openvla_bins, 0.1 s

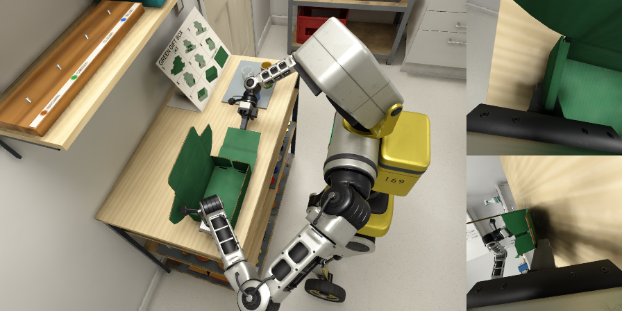R 36 -91 1266, -22 97 -7, 26 13 96, 0. L -80 241 1094, -8 42 90, 30 -85 43, 9. Base. Camera 1892, -13 -56 -82

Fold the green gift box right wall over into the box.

124 130 117 125 128 129 46 128 128 128 125 127 129 0 128 128 128
